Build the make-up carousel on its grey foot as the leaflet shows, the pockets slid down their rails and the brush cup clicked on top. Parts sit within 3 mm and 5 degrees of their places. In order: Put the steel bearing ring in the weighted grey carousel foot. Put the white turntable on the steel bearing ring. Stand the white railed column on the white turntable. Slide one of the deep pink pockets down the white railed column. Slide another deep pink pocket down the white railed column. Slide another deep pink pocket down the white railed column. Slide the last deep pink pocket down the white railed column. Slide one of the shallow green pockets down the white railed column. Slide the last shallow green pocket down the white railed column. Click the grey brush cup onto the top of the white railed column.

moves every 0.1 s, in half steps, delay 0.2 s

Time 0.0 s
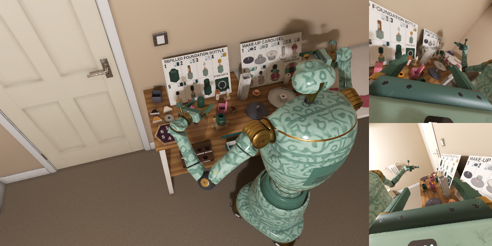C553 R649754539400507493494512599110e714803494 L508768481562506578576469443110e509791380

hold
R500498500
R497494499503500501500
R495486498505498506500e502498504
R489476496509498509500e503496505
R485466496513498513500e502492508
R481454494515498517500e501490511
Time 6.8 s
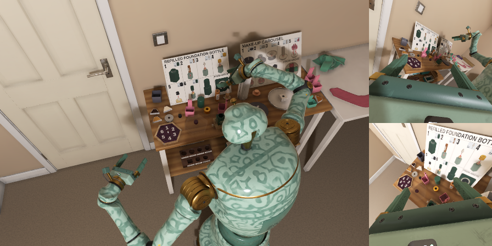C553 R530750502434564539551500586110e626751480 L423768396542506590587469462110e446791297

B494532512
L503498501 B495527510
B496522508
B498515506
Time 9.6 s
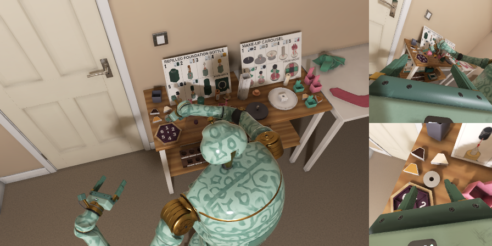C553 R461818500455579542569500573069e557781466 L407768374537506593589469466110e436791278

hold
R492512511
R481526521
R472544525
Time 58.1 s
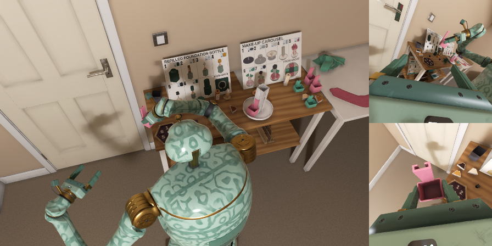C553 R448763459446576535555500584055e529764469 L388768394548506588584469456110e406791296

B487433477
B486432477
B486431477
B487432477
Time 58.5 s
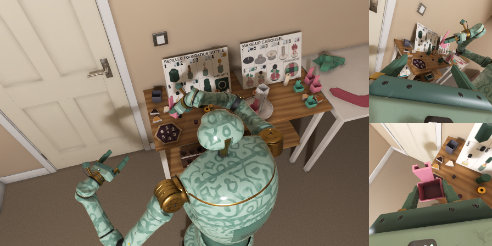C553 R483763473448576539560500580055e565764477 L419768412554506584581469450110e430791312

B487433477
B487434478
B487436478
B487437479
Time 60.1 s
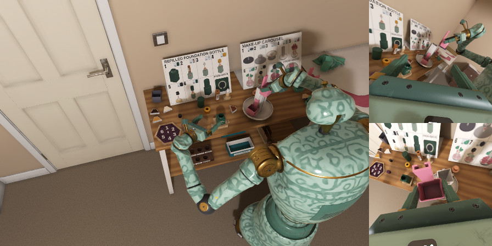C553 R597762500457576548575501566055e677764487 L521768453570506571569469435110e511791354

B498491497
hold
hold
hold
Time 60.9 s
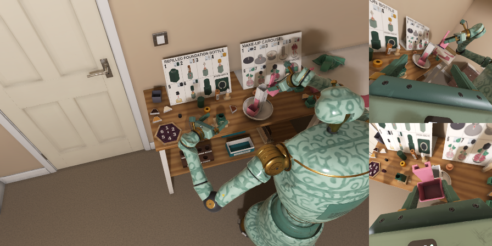C553 R602763501458576549576500565055e682764487 L526768455571506571569469434110e515791355

R511508504
R518518509500502500500
R511524512
R496524515
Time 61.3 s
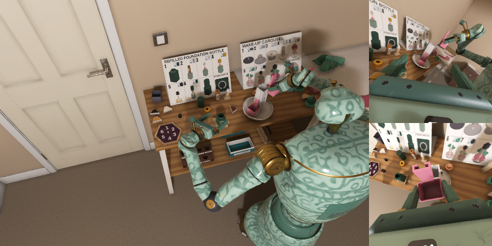C553 R604765502458576549577501564055e684766487 L526768455571506571569469434110e515791355

hold
hold
R502498499
hold
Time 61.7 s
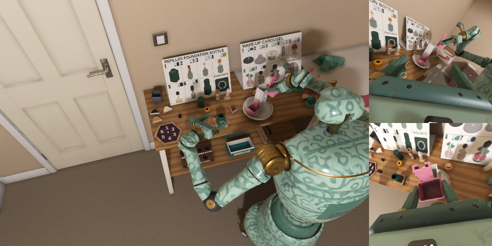C553 R603768504458576549577500564055e684769486 L526768455571506571569469434110e515791355

R498500501
R496504509
R495508516501498497500
R497510513
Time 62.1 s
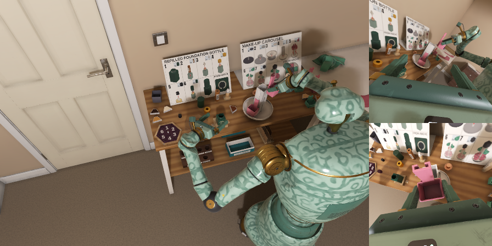C553 R603768504458576549577500564055e683769485 L526768455571506571569469434110e515791355

R500508504
R500508500
R500510500
R500512500
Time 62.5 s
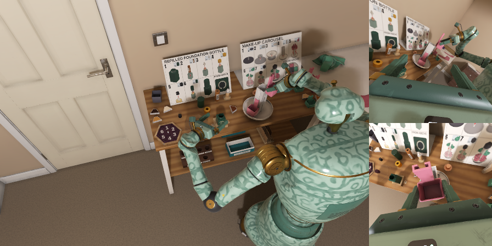C553 R602770506459577549576499565055e683771485 L526768455571506571569469434110e515791355

R502510499
hold
R501500497
hold
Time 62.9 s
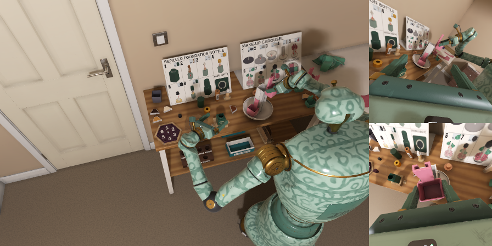C553 R602772506459577549576499565055e683773484 L526768455571506571569469434110e515791355

hold
hold
hold
R502498499
R504498498
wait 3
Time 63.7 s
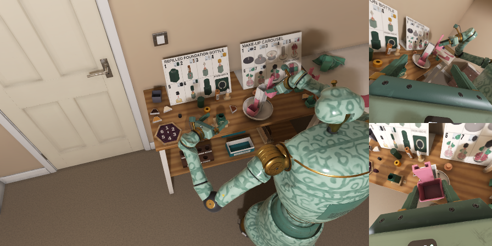C553 R602772506459577549576499565055e684773484 L526768455571506571569469434110e515791355

R502522499e499526489
R502550499
R501578497
R502592499
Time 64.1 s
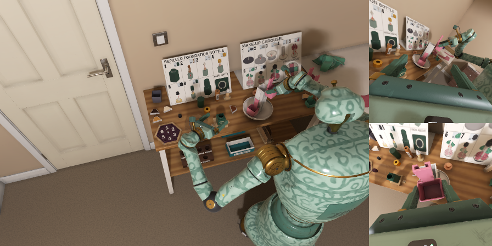C553 R603777506459577549576499565055e684778482 L526768455571506571569469434110e515791355

R501600497
R501600497
R503600496
R503596496e523546466
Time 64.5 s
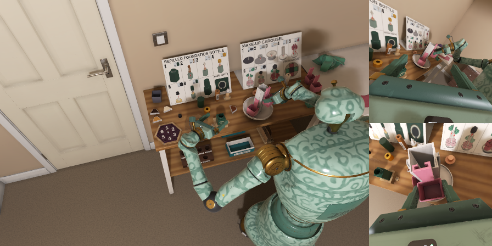C553 R602797506459576550576499565055e689791475 L526768455571506571569469434110e515791355

R503576496
R503552496
R503534496
R503522496
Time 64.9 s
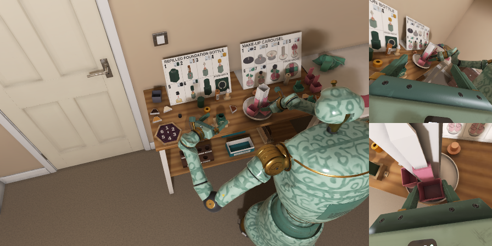C553 R602814506458576550576499565055e692798470 L526768455571506571569469434110e515792355

R503512496
hold
hold
R504500498499500498523
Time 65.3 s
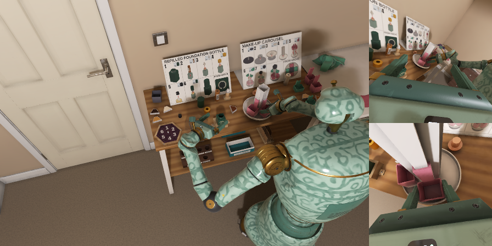C553 R602816506458576550576499565055e693799469 L526768455571506571569469434110e515791355

R503498496500500500500
R495496485
R486496473500498500500
R487496462500496500500
R492496457500496500500
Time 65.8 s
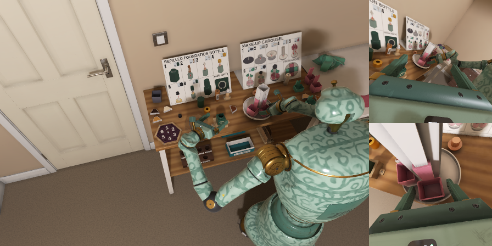C553 R601816504458576550576499565078e692799468 L526768455571506571569469434110e515792355

R488496454500496500500
R482496455500494500500
R474498462
R468498467500496500500
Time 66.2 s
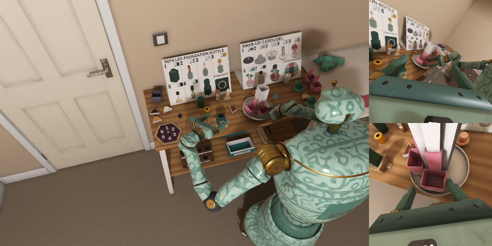C553 R598816495456576549574499568079e690801467 L526768455571506571569469434110e515792355

R466500477498494501500
R470500488e473500496
R475500495500496500500e476500497
R479498497e481498498
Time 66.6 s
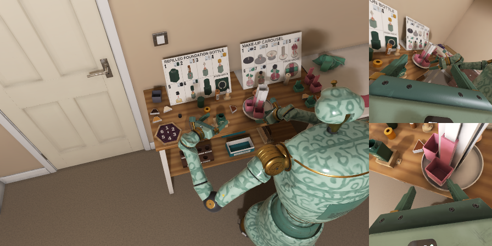C553 R592816490455576547571500570078e683802466 L526768455571506571569469434110e515791355

R485498501500498500500e487496502
R491498500500498500500e494498501
hold
hold
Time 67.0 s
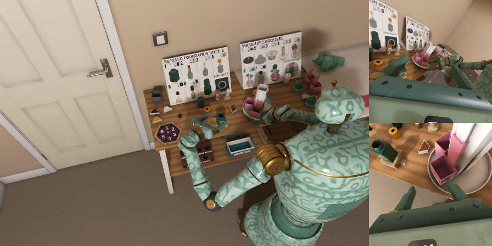C553 R588816490454576546570499571078e680801465 L526768455571506571569469434110e515791355

hold
R514484488
R531468478
R557464489
